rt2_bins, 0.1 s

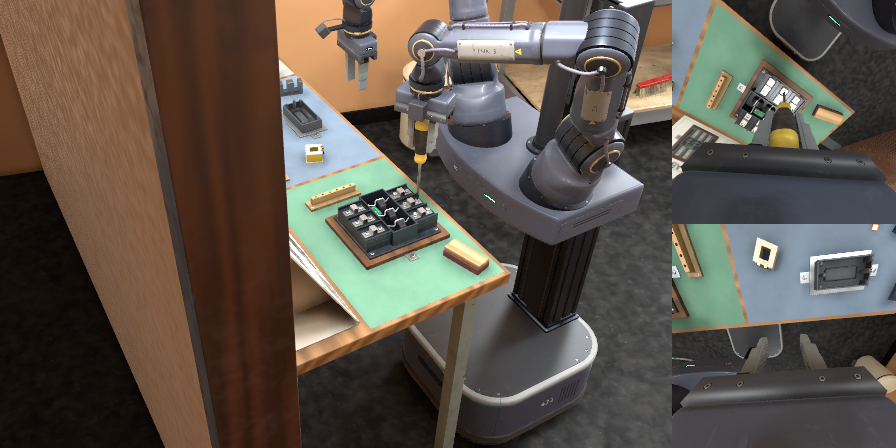R 339 -290 1028, 0 0 -100, 0 -100 0, 45. L 385 56 1062, 0 1 -100, -53 85 0, 29. Base. Camera 1146 1092 1915, -36 -67 -64, -88 48 0

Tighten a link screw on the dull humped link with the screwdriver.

0 128 128 128 128 128 128 150 128 128 128 128 128 95 254 128 128 128
